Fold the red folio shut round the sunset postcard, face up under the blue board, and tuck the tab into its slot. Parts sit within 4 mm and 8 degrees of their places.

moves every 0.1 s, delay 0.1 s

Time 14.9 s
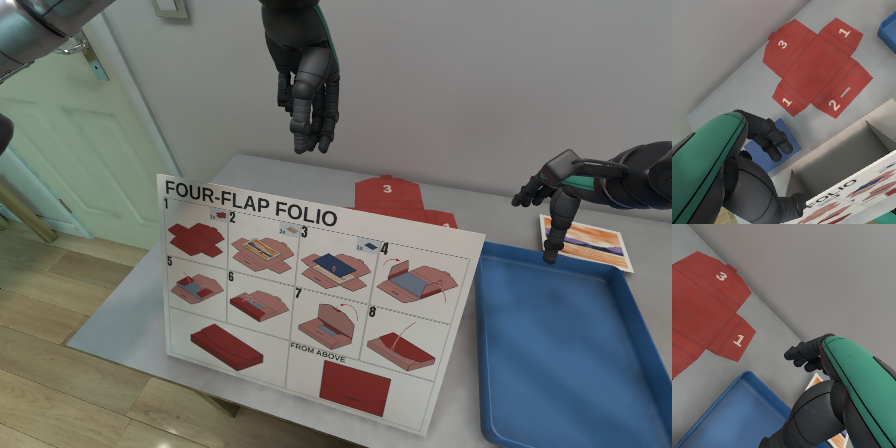C546 R577585330500600500506500600096t515488623i521606624m504606625r487607622l472604602e623558237 L492547330486587452476450417043t515482624i524424625m506424625r490460566l478461560e422525297 E504538

hold
hold
hold
hold
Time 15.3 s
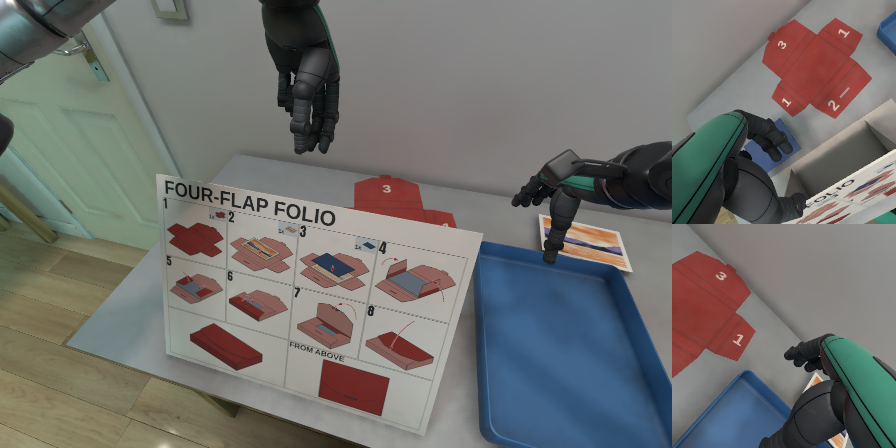C546 R577585330500600500506500600096t515488623i521606624m504606625r487607622l472604602e623558237 L492547330486587452477450417043t515482624i524424625m506424625r490460566l478461560e421525298 E504538

hold
hold
R500501500 L500501500
Re499495497 Le499496497
Re498490495 Le498491495
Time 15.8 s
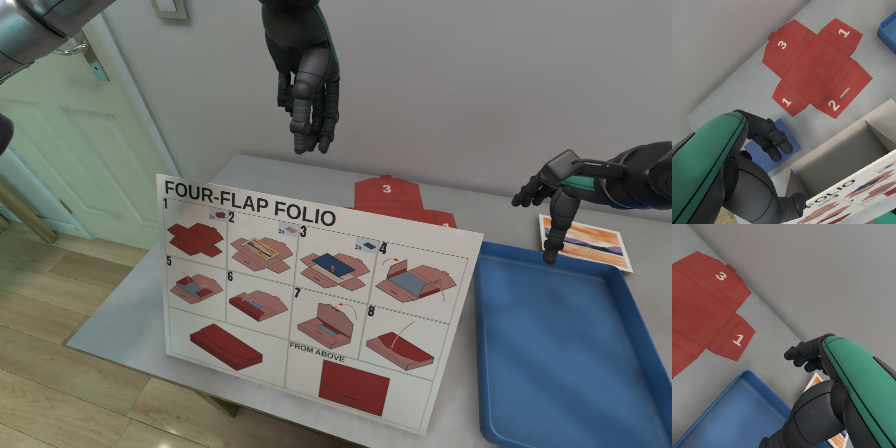C546 R577585330500600500506500600096t515488623i521606624m504606625r487607622l472604602e623558237 L492547330486587452477450416043t515482624i524424625m506424625r490460566l478461560e421525298 E504538

Re497486494 L500499499e497487494
Re497488495 Le498489494
R500500499e497489495 L500500499e498490495
R500500500e497491496 Le499492496
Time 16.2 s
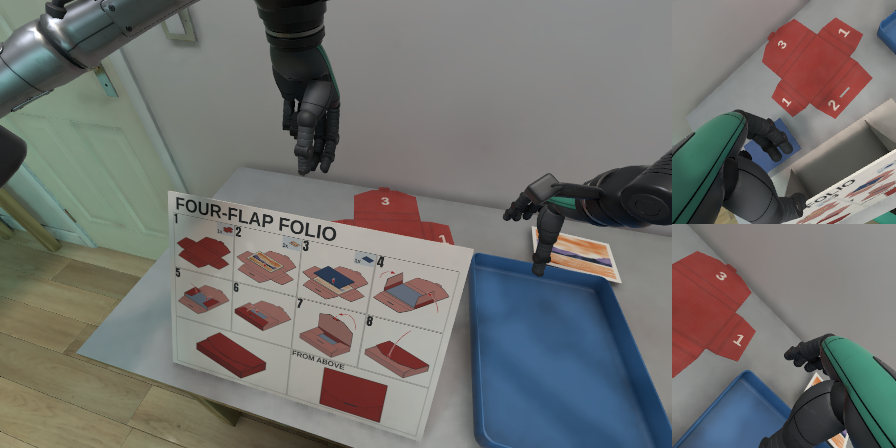C545 R577593333500600500506500600096t515488623i521606624m504606625r487607622l472604602e622561239 L492554333486587452477450417043t515482624i524424625m506424625r490460566l478461560e421528299 E504538

Re498494498 L500500500
L500500500
hold
hold
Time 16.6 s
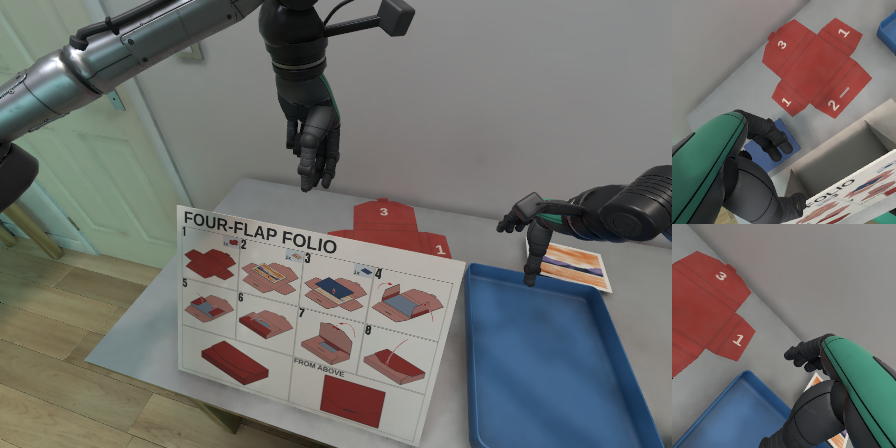C544 R577598335500600500506500600096t515488623i521606624m504606625r487607622l472604602e621563239 L492559335486587452476450417043t515482624i524424625m506424625r490460566l478461560e421531300 E504538

hold
hold
L497509489t500496500i500504500m500504500
L495519479t500495500i500505500
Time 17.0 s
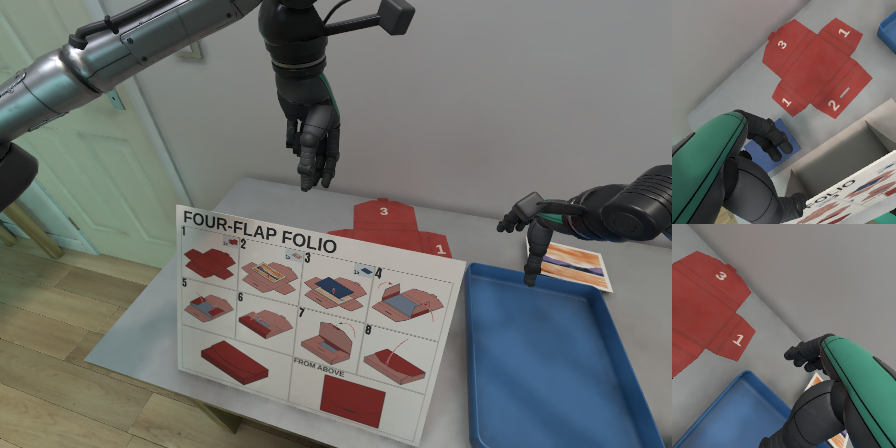C544 R577597335500600500506500600096t515488623i521606624m504606625r487607622l472604602e621563239 L492559335486587452477450417043t515482624i524424625m506424625r490460566l478461560e421530299 E504538

L493525475m500504500
L494523478499499500500t500496500i500505500m500504500
L495522482t500497500m500504500
L496521485t500497500i500502500m500501500l500500499
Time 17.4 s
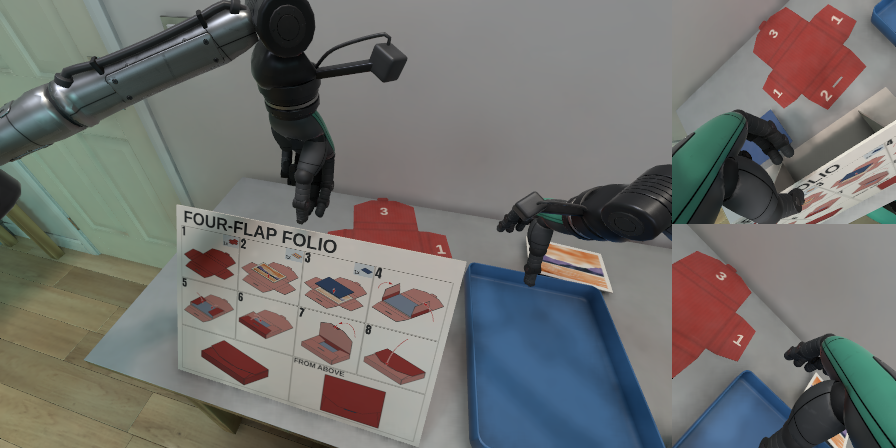C544 R577597335500600500506500600096t515488623i521606624m504606625r487607622l472604602e621563239 L490568327486587452477450416033t515477624i524429625m506429625r490460566l478461560e414535297 E504538

L497521487t500500501i500501500m501501500l501500500
L497519488t500497500i500502500m500501500
L498513492t501489498i499506499m500506499r500500498l501500498
L499505497t500499500i500499500m500500501r500499500l500501500
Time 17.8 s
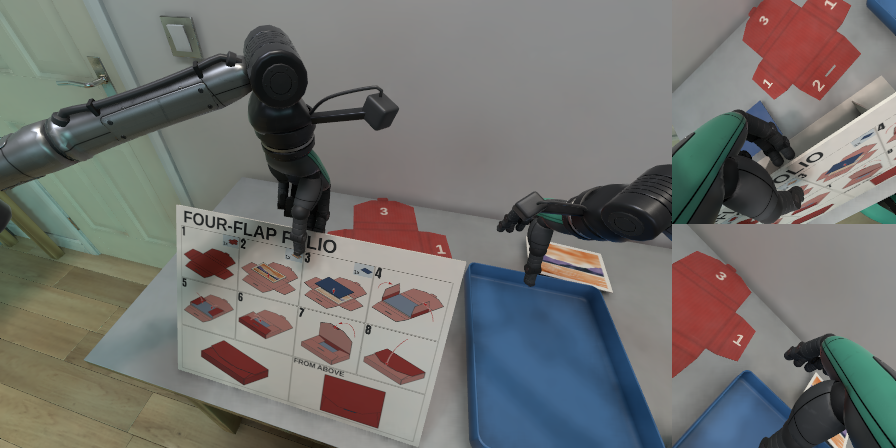C544 R577597335500600500506500600096t515488623i521606624m504606625r487607622l472604602e621563239 L488576321486586452477450417029t515475625i524432625m506431625r490460566l479461560e410540295 E504538

Li500498500r500500501l500500501
Lt499506501r500500501l500500501
Lm500499500
hold
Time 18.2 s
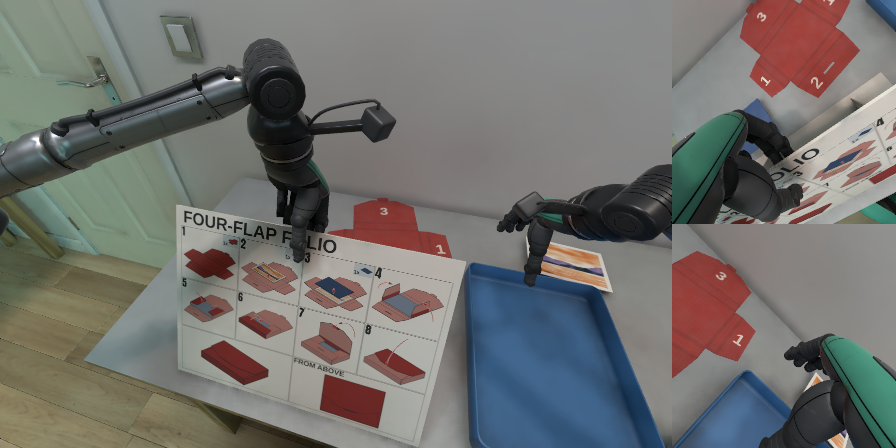C544 R577597335500600500506500600096t515488623i521606624m504606625r487607622l472604602e621563239 L488578320486586452477450417028t515474624i523432625m506431626r490460566l479461560e410540294 E504538

hold
L499499499
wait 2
L500499500
hold
Lt500494500i500504500m500505500
hold
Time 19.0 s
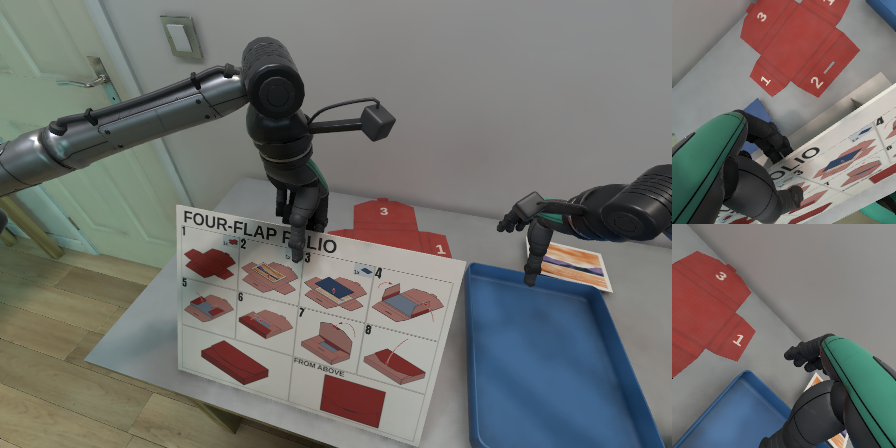C544 R577597335500600500506500600096t515488623i521606624m504606625r487607622l472604602e621563239 L488577320486586452477450417028t515475624i523432625m506432625r490460566l479461560e410540294 E504538

Li500504500m500505500
Lt500495500i500504500m500506500
Lt500496500i500504500m500505500
Lt500496500i500504500m500506500
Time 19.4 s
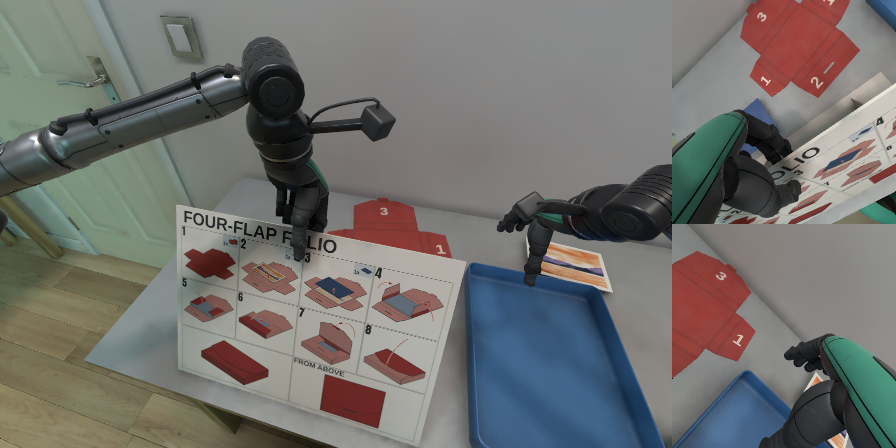C544 R577597335500600500506500600096t515488623i521606624m504606625r487607622l472604602e621563239 L488577320486586452477450417015t515468625i523437625m506439626r490460566l479461560e410540294 E504538

Lt500495500i500504500m500506500
Lt500495500i500504500m500506500
Lt500495500i500504500m500506500
Lt500495500i500505500m500501499
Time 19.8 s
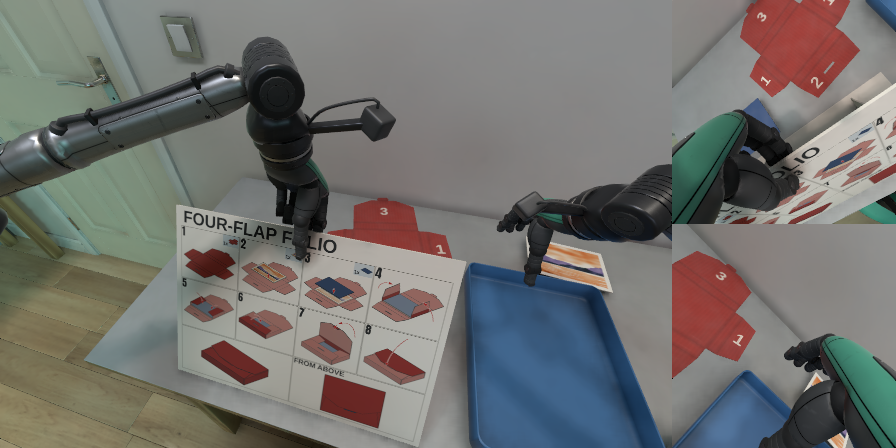C544 R577597335500600500506500600096t515488623i521606624m504606625r487607622l472604602e621563239 L488577320486586452477450417004t515462625i523442625m506445626r490460566l479461560e410540294 E504538

Lt500498500i500505500
Lt500500499i500505500
Lt500493498i500501499m500504499
Lt501485495i499505497m499508497r500500498l500500498
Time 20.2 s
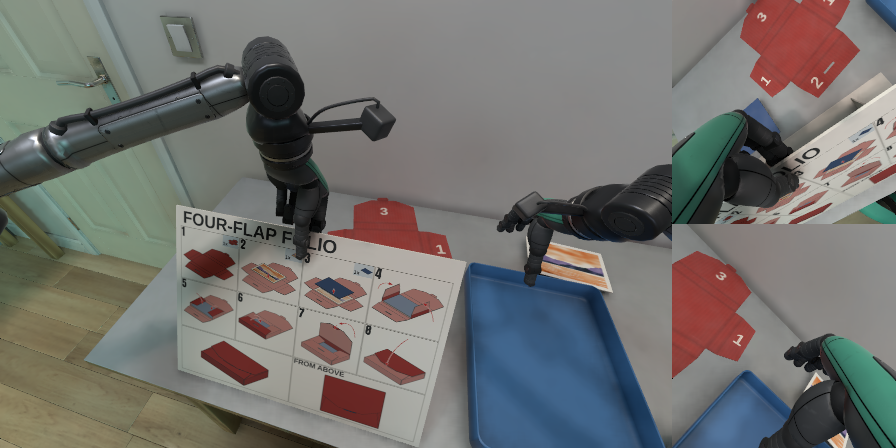C544 R577597335500600500506500600096t515488623i521606624m504606625r487607622l472604602e621563239 L488577320486586452477450417001t515462625i524446626m506445625r490460566l479461560e410540294 E504538

Lt502477491i498508496m499510495r500500497l501500497
Lt502476490i498509496m499511494r500500497
L498496493503500499500r500500497l501499497
L494489480509500497500t503478491r500500497e481493489
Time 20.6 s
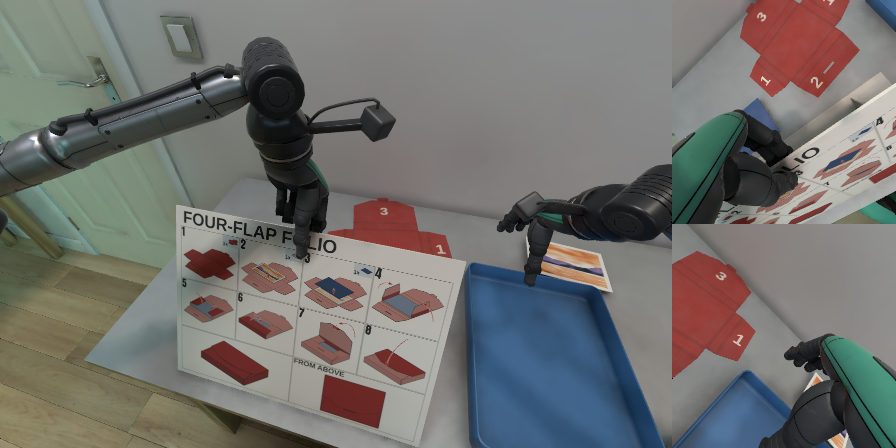C544 R577597335500600500506500600096t515488623i521606624m504606625r487607622l472604602e621563239 L488577320486587452477450417000t515459624i524446625m506446625r490460563l479461557e410540294 E504538

L491485469513500496500r500500497l500500498
L489484463515500496500r500500497l500500498
L490484465514500496500
L491483469512500496500r500499497l500499498
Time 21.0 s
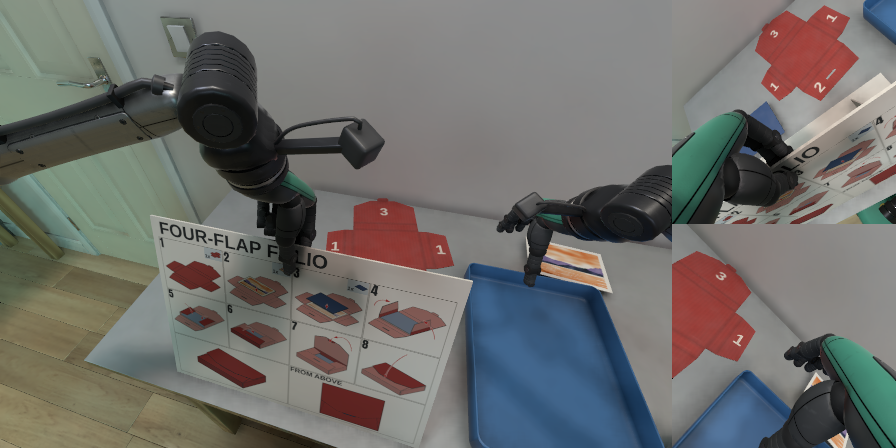C544 R577598335500600500506500600096t515488623i521606624m504606625r487607622l472604602e621563239 L485572309491595469475468409000t515459624i524446625m506446625r490460560l479460554e401538289 E504538

L494480479508500498500
L497475490
L500477498500500500500i497510496r500499499l500499498
L500487500
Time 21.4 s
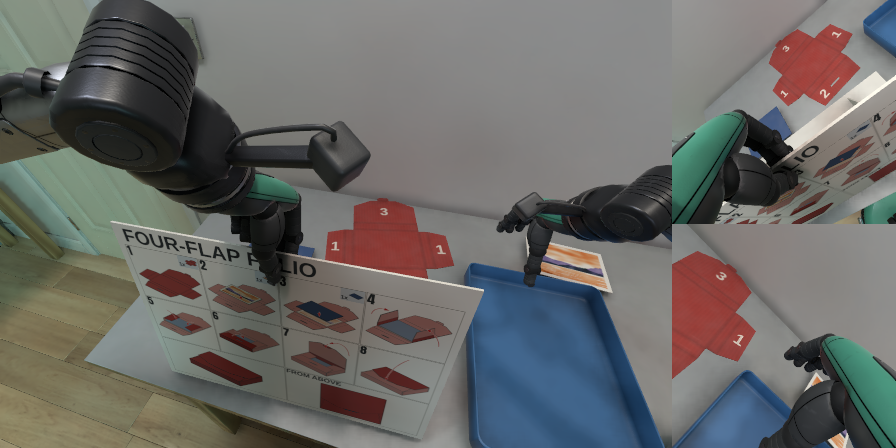C544 R577597335500600500506500600096t515488623i521606624m504606625r487607622l472604602e621563239 L483564302494598479474478406000t516459624i524446625m506447625r490459557l479459552e396535285 E504538

L500496500
Lt502479491r499499499
hold
L493499507500496500500
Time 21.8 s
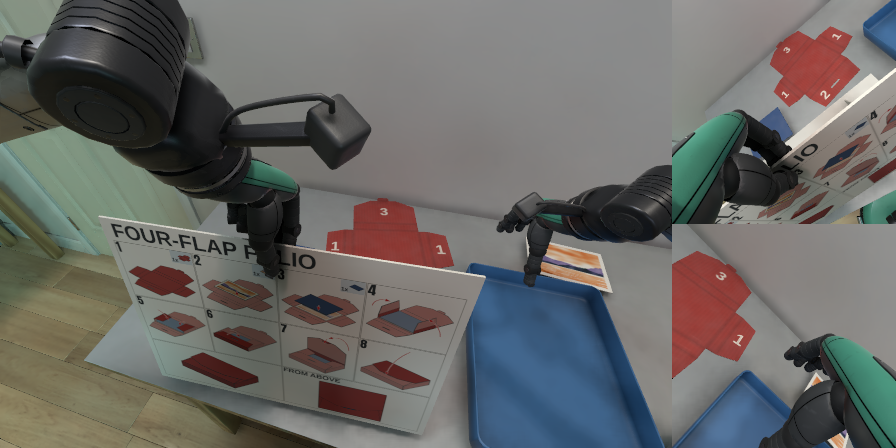C544 R577597335500600500506500600096t515488623i521606624m504606625r487607622l472604602e621563239 L483562301494597478474477406000t516459624i523445625m506447625r490458556l478459551e397534285 E504538

L481499519500488500500
L470499529500481500500
L465499532501479500500
L465499532501479500500e485498484
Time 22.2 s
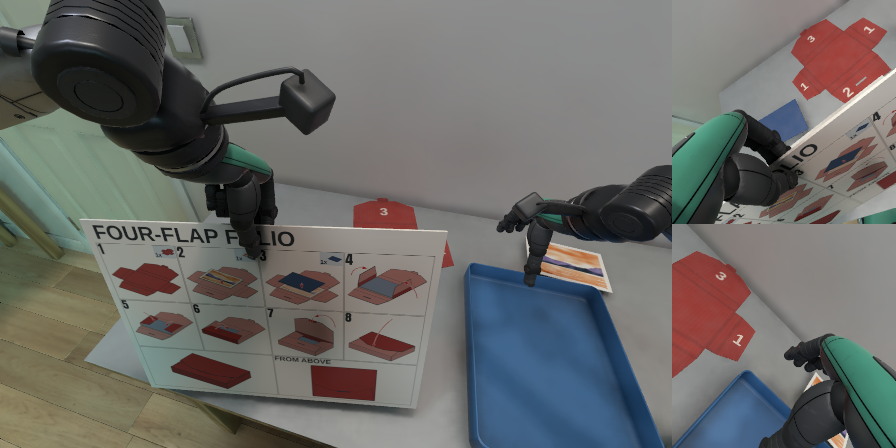C544 R577598335500600500506500600096t515488623i521606624m504606625r487607622l472604602e621563239 L474562310498597477492477403000t515459624i523446625m506446625r490458556l478459551e393534282 E504538

L466498532500480500500e487497486
L467498532500480500500
L467498532501480501500
L466499532501479501500
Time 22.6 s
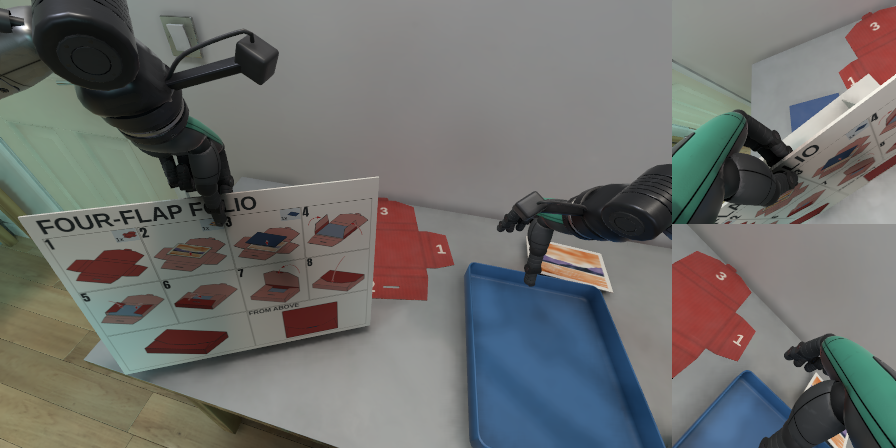C544 R577597335500600500506500600096t515488623i521606624m504606625r487607622l472604602e621563239 L461562323505597478519477405000t515459624i523445625m506447625r490458556l478459551e388533276 E504538

L466499532500479500500
L466499531500479500500
L466499531501480500500
L466499531501480501500
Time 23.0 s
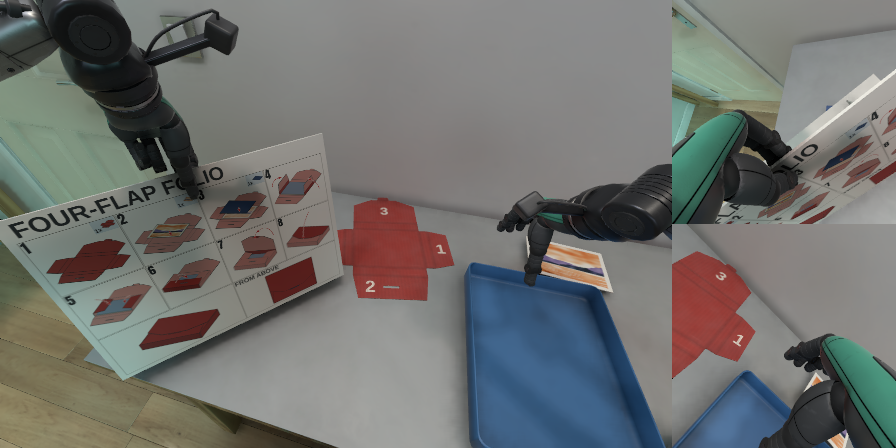C544 R577597335500600500506500600096t515488623i521606624m504606625r487607622l472604602e621563239 L447562335512597480546477414000t515459624i523445625m506447625r490458556l478459551e387534274 E504538

L466498532501480501500
L467498532501479500500
L467498532501479500500e505496506
R492504506 L467499531500479500500
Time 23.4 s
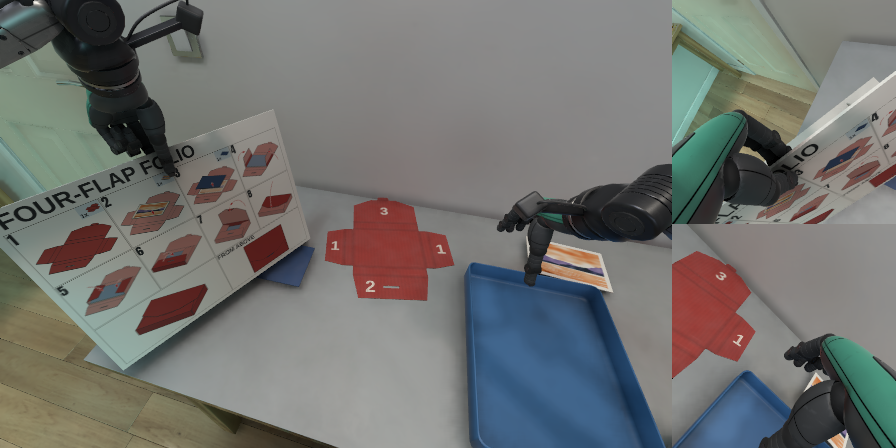C544 R577597335500600500506500600096t515488623i521606624m504606625r487607622l472604602e621563239 L433562349517597485569477431000t515459624i523445625m506447625r490458556l478459551e388534276 E504538

R477512518 L467498531501480501500
R464518528 L471504527501482500500
R460519532500499500500 L478511521501487500500
R460519532 L485517513500492499500
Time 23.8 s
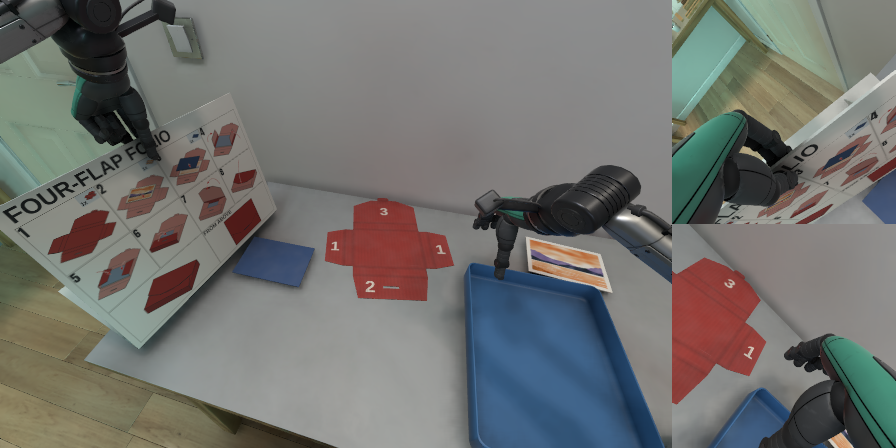C544 R567603342500600499506501600096t515488623i521606624m504606625r487607622l472604602e615571247 L420563360521597490585477452000t515459624i523445625m506447625r490458556l478459551e391533280 E504538

R461519531 L489520507499497498500
R461519531 L485518506498499495500
R461519531 L476515510496500490500
R461520531501499500500 L470511513495500488500
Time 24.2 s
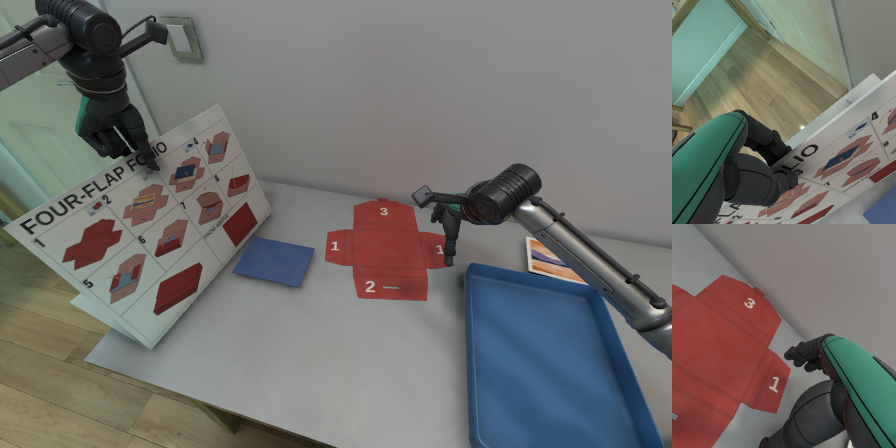C544 R551611355500600499505501600096t515488623i521606624m504606625r487607622l472604602e600579261 L414571364526596489586472457000t515459624i523445625m506447625r490458556l478459551e392536281 E504538

R461521531 L471510512496500489500
R463523531 L475510510496500490500
R465526529 L476510510496500490500
R473522522 L482508508497500492500t501480492m499512494r500499499
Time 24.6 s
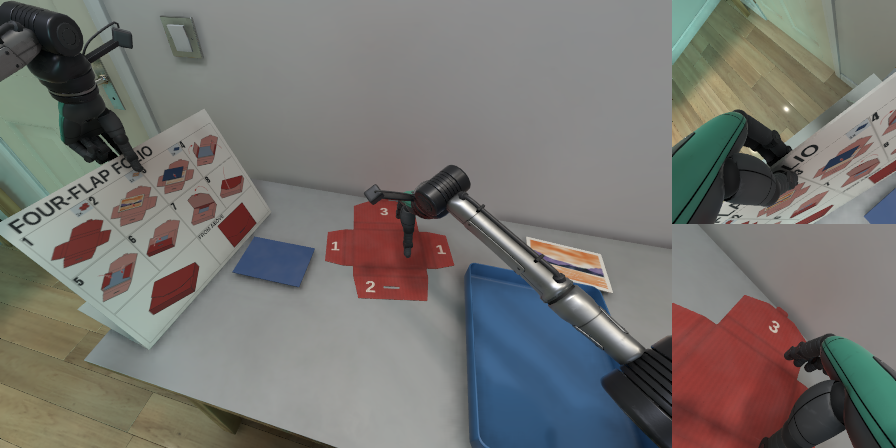C544 R536620368500600499504501600096t515488623i521606624m504606625r487607622l472604602e584581272 L404576369541589482579455459000t515459624i523446625m506447625r490458556l478459551e393537282 E504538

R486512511 L491504504
R498503503502500500500
hold
hold
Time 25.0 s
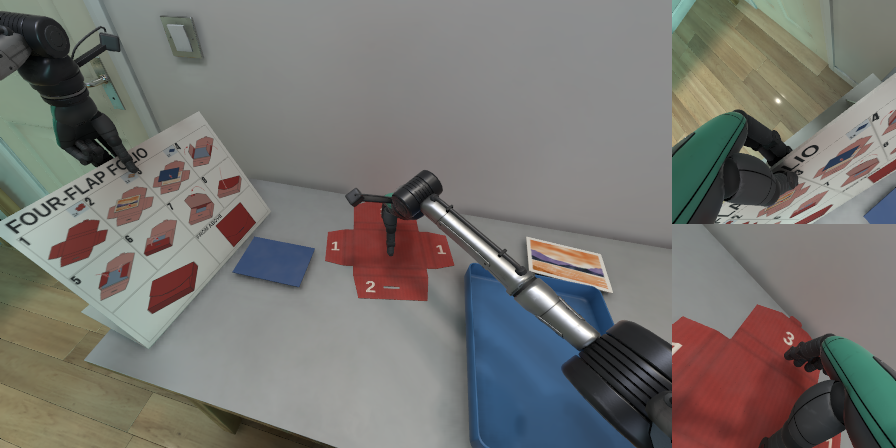C544 R530624372500600500504500600096t515488623i521606624m504606625r487607622l472604602e576581276 L400577370546587481577450460000t515459625i523446625m507447625r490457556l478459551e396537284 E504538

hold
hold
L499500499
hold
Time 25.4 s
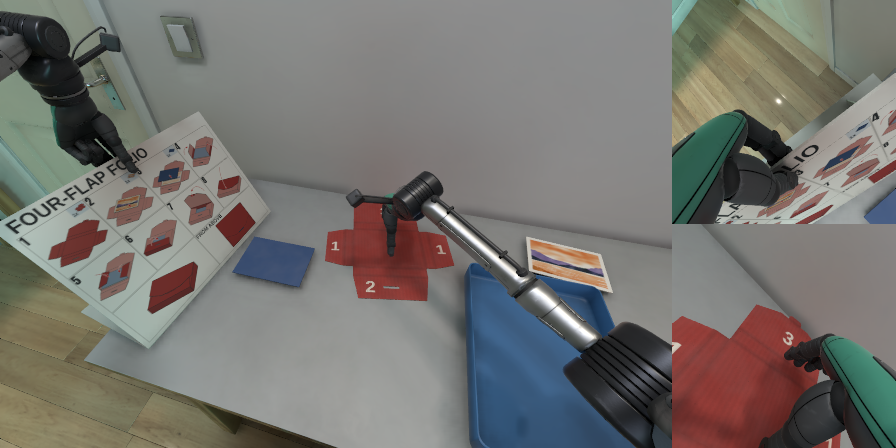C544 R530624372500600501504499600096t515488623i521606624m504606625r487607622l472604602e576581276 L400577370546587481577450460000t515459625i523446625m507447625r490457556l478459551e396537284 E504538

hold
hold
R500517501499500500500 Lt501484494i499507497m498509495
R500533502 Lt500495498i500502499m499503498
R500535501e494505498 Lt500501500i500499500m500499500
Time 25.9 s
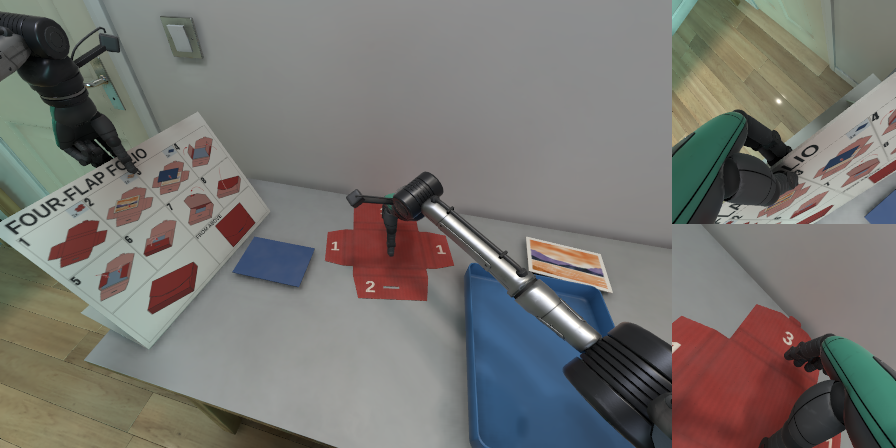C544 R531626373500600500504500600096t515488623i521606624m504606625r487607622l472604602e576582276 L400577370546587481577450460000t515459625i523446625m507447625r490457556l478459551e396537284 E504538

R500523500e498503499 Lt500501500m501499500
R499511498501501500500 Lt500502500i499498500m501498500
R498507494499502500500 L499497501t500502500i500498500m500498500
R496506490498503500500 L492485505t500506500i500494500m500494500r500501501l500501501
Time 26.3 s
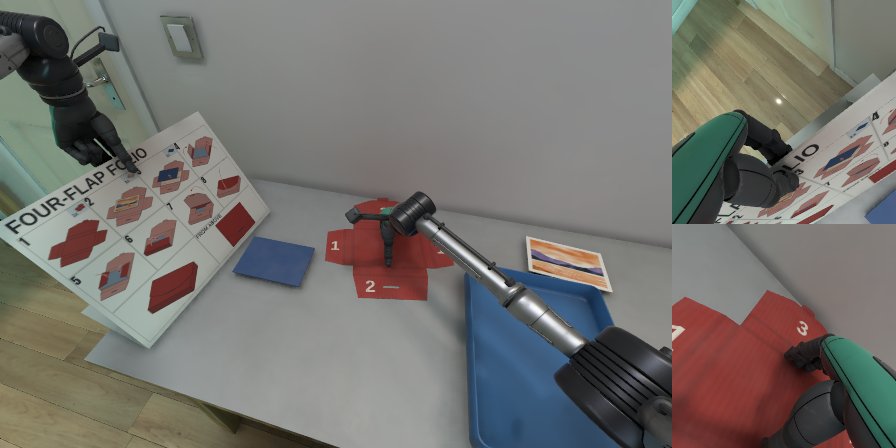C544 R530636373500600501504499600096t515488623i521606624m504607624r487607622l472604602e574583276 L400577370546587481577450460002t515461625i523444625m508445626r490457556l478459551e396537285 E504538

R493506485498503501500 L486471509t500511500i500489500m499489500r500501502e512481511
R490505478498504501500m501495502 L491465508501503500500t500515500i500485500m499485500r500502506l500501504
R488505473498506500500m501493502 L502469504503507501500t500517500i500483500m499484500r500501504l501501504
R486505470498507500500t502499500m501492502 L522483499504512503500t500518500i500482500m500483500l501501506
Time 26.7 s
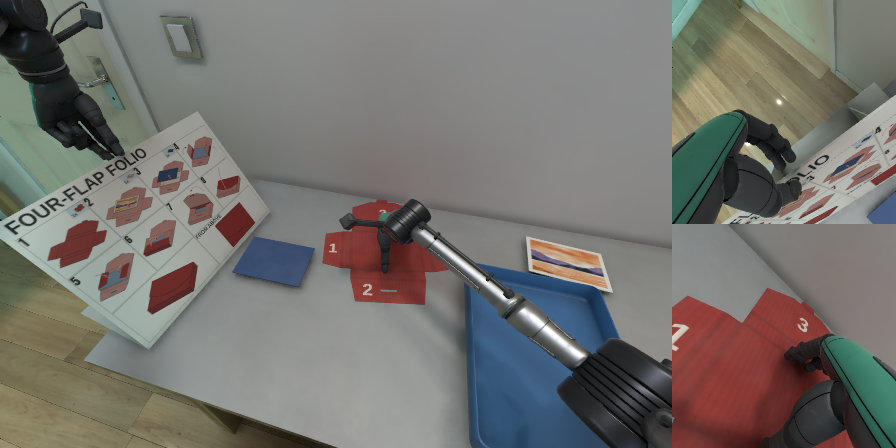C544 R528636368500600502509498600096t514489623i521606624m503612624r487607622l472604602e575585272 L396568372546587480576450459023t515471625i523433625m507434626r490459558l478460552e399532287 E504538

R484505467498508500500m501491503 L539495496506515504500t500514500i500487500m500487500r500502503
R483505464498508500500t502499500m501490503 L550503493506517503500i500494500r500502503l500501504
R482505462497509500500t502499500m501490502 L551505492507518503500r500501503l500500502
R481505460497509500500m500489502 L549507492506518503500r500500502e492504492
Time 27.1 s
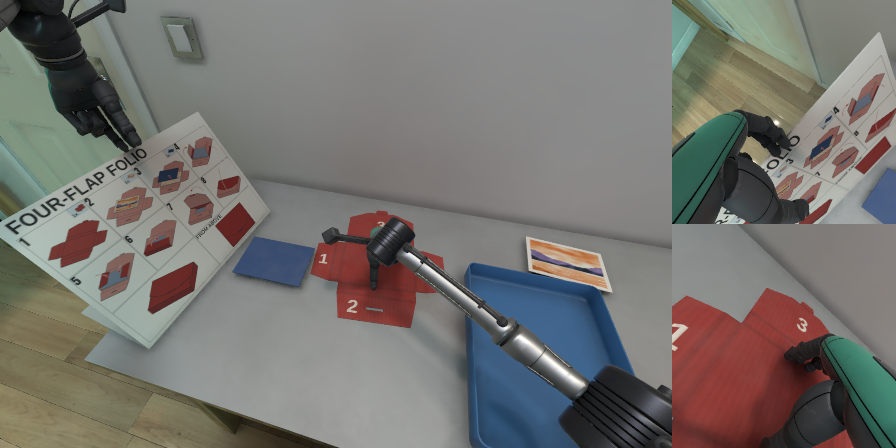C544 R522636356500600502519498598096t515488623i521606624m504611625r487607622l472604602e574590267 L409564371538590479569458441058t515489625i523416625m507417626r490461563l478461558e396533285 E504538

R480505459497510500500m500489502e493511487 L546511493506518503500e495505495
R480505459497509501500m500489502 L542517493506518503500r500499501e496508496
R481505461497509501500m500488502 L539521494507518503500r500499501e497510497
R482505462497509501500m500488502 L535527494507518503500r500499501
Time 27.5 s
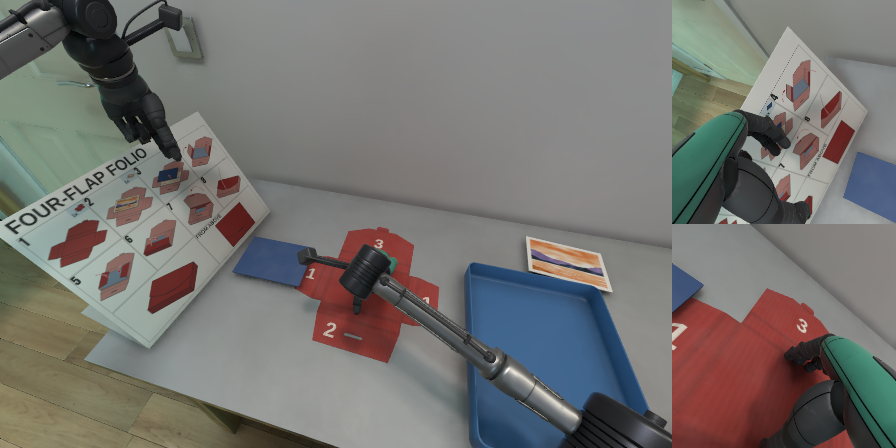C544 R514636341500600502532498595096t516487623i521606624m504609625r487607622l472604602e572595262 L427568368527594479553467422060t515491625i523416625m507416626r490461565l478461559e393536282 E504538

R483505464497509500500t499500500m500487502 L532530494507518502500
R484505467497507500500 L528535493506517502500
R486505471497506501500 L525538494506517503500
R488505476497505501500t499501500m499487502 L524542494507518503500
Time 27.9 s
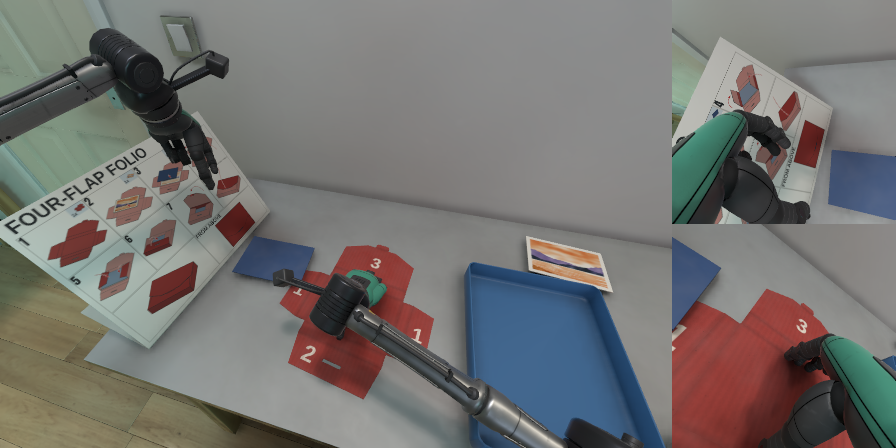C544 R507636328501600502543498590096t516486623i521606624m505608625r487607622l472604602e567599257 L440581366518597483533477408060t515491625i523416625m507416626r490460566l478461559e392541281 E504538

R491505480497505501500 L524544494507518503500
R494505485497504501500t499502501m499487502 L523544494507518503500
R496504489m500486502 L523544494507517503500e501511498
R498499494 L523544494507517503500e503512499
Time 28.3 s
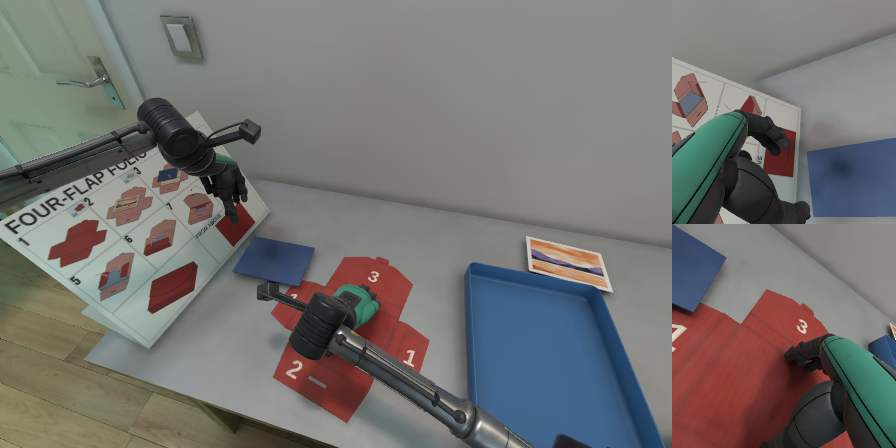C544 R504636320501600502548498588096t515486622i521606624m504608625r487607622l472604602e564600254 L450598364509599488509487401060t515491625i523416625m507416626r490460566l478461559e392547279 E504538

R499491496t500503501 L523544494507518503500
R500478498t500501500 L522545493507518503500
R500469500m500502500e499496510 L520541493506516503500
R500476500t500499500m500510499 L513526495504510502500
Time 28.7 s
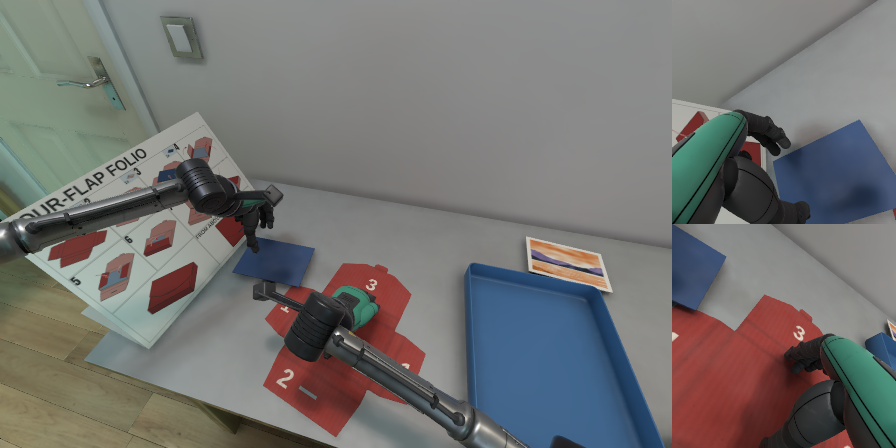C544 R503632319500600500549500587096t515489623i521606624m504595627r487607622l472604602e563600254 L459617362502600496484497401060t515491625i523416625m507416626r490460566l478461559e394553279 E504538

Rm500511499 L506510498
Rt500499500m500508499
hold
hold
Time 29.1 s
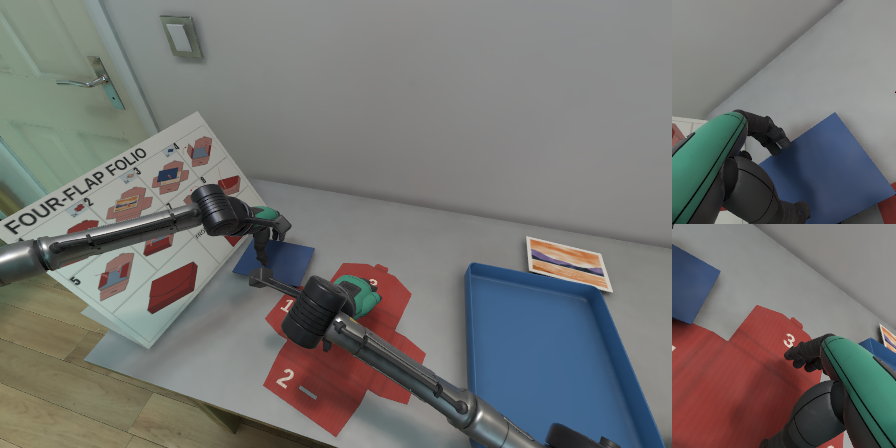C544 R503626318500600500549500587096t515488623i521606624m504605626r487607622l472604602e563599256 L462624361500600500475500403060t515491625i523416625m507416626r490460566l478461559e396556279 E504538

Rt500497499i500504498m500502499
Rt499489495i500513493m500509495r500505498l500502499
Rt499482489i500519487m500517489r500512493l499507495
Rt501480486i500521486m500518487r500520486l498515488
Rt503486488i500513489r500515489l498516485
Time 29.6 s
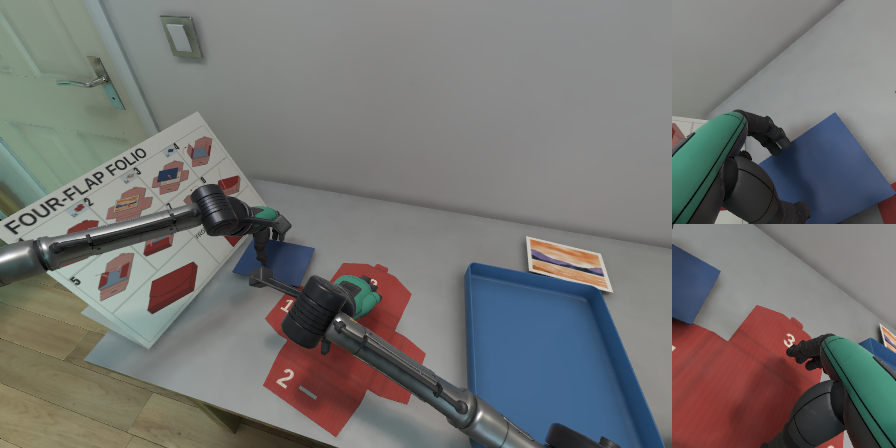C544 R503626319500600500549500587096t514478618i521616620m504615621r487612619l472606601e563599256 L462624361500600500476500403060t515491625i523416625m507416626r490460566l478461559e396556279 E504538

Rt502493493i500507492m500509492
Rt498497497i500503496r500506494
Rt498499499l500504496
hold
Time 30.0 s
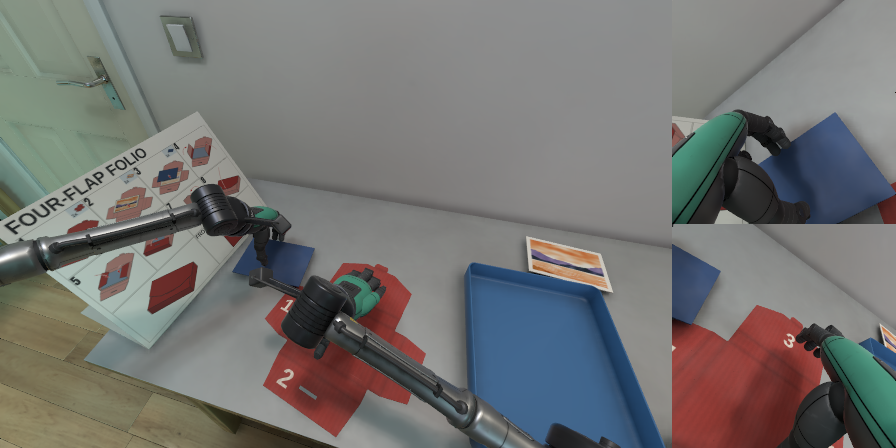C544 R503626319500600500549500587096t516464607i521629607m504629609r487627608l470620589e563599256 L462623361500600500476500403060t515491625i523416625m507416626r490460566l478461559e396556279 E504538

Rl499504495 Lt500506500i500492499m500497500r500500501
Lt499520498i500477495m499484498r499499515l501501507
Lt499534491i498466488m498470492r497476542l499494529
Lt498536485i498467486m498463486r496435545l495461545
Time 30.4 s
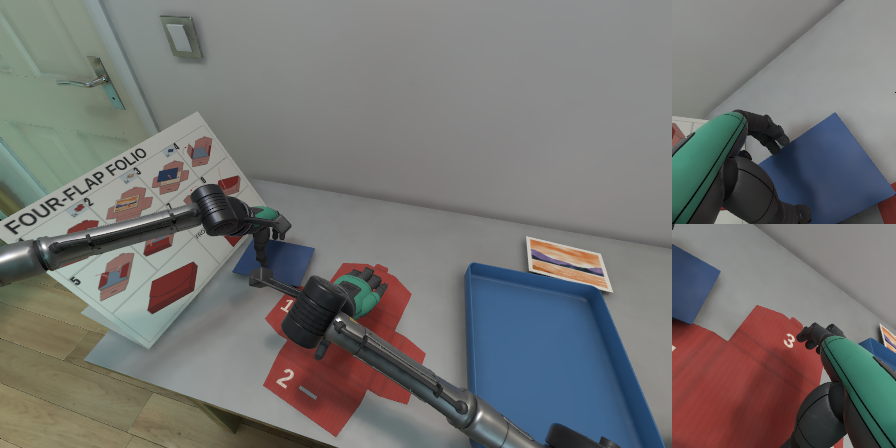C544 R503626319500600500549500587096t515464607i521630607m504630608r487630604l470624584e563599256 L462623361500600500476500403073t515497625i523407624m507411625r490460569l479461561e396556279 E504538

Lt499526484i498477487m498469484r498412521l490421523
Li499487491m499482489l490424498
Lt501505494l496452479
Lt501502497i500498498m500498499r501491495l500484486
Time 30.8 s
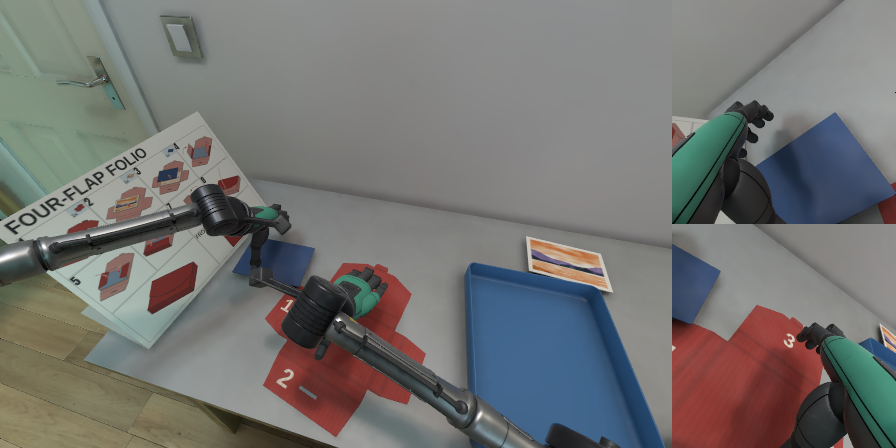C544 R503626319500600500549500587096t515464607i521630607m504630608r487630604l469625584e563599256 L462624361500600500476500403096t514534609i521373609m504372609r487378610l470392599e396556279 E504538

R503497501t500503502i500497503m500497503r500498503l501498502 L500499500t501498502i500502503m500502503r500502502l504502502
R516485505t500508507i500492507m500492507r500492507l502494507 L500498501500501500500t501492507i500508507m500508507r500505504l503504505
R531474509500499500500t500505505i500499500m500501500r500494505l501496505 L500498502t501495505i500501500m500500499r500505504l501502502
R544476512t500501500i500500499m500501499r500495504l501496504 L500498502501501499500t500499500i500501500m500501500r500505504l500501500
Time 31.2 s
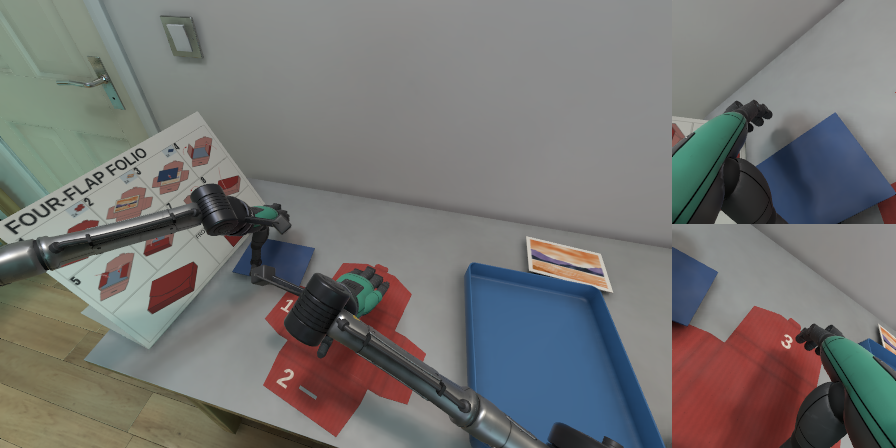C544 R505624319500600500549500587096t515466609i521627610m504627611r487628607l470622586e565599257 L462623361500600500475500403096t515533609i521373610m504372611r487373608l471381591e396556280 E504538

R551486514500498500500t500500501i500496503m500496503r500497502l500500501 Lt500499501i500504504m500504504l500501501
R554495515t500502501i500497503m500494504r500497503l501497503e541491492 L500499500500500500500i500503503m500504504r500504503
R554498515500498500500t500503502i500497503m500495504 L500500500i500505504m500505504r500502502l500499499
R554499516t500503502i500497503m500497503 Lt500498502i500503502m500503502
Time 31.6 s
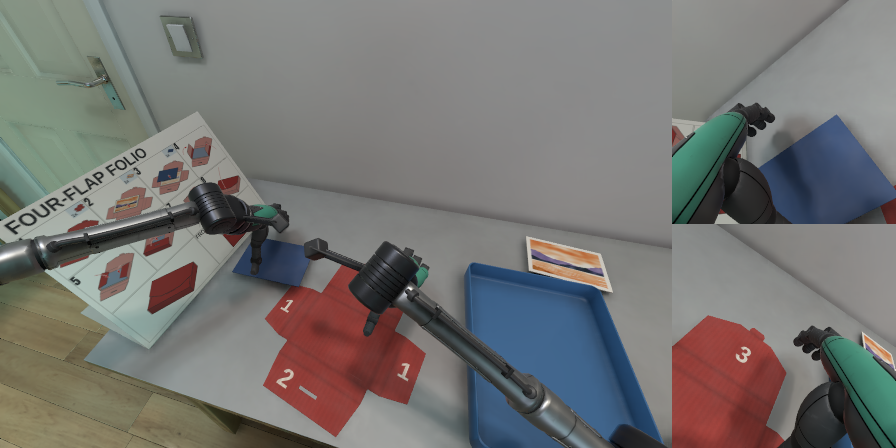C544 R525617325500600500547501588096t515469612i521623612m504624614r487622612l471619590e578596255 L462623362501600500474501403096t515530612i521377613m504376614r487378612l472384593e395556279 E504538

R554500516500498499500t500503502 Lt500497502
R554500515 Lt500501499i500501500m500501500
R555500515501499500500t500499499i500499500m500499500e533484486 Lt500500499i500501501m500501501
R555500515501499500500t501500500i500499500 Lt500500499
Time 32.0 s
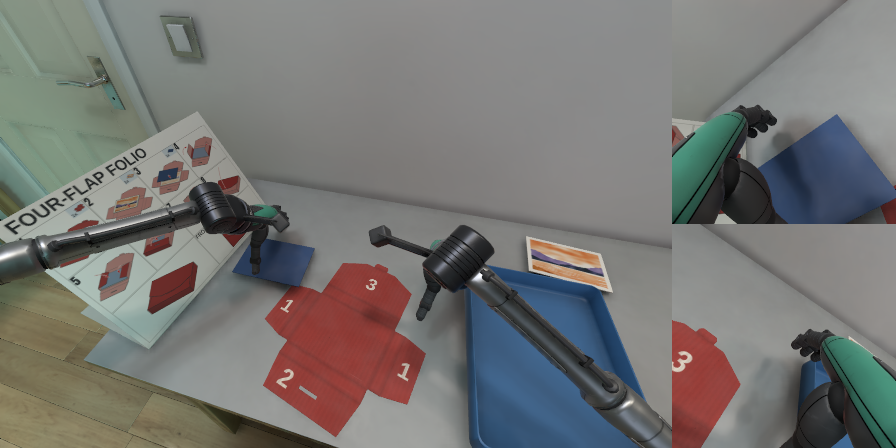C544 R547617332500600499544501590096t515473614i521620615m504621617r487621613l472617593e593592250 L462623362501600500475500403096t515527614i521380615m504379616r487379613l472384593e395556279 E504538

R555500515500499500500t500500501 Lt500499501
R554500515500498500500t500501500
R554500516t500501500
R554500515
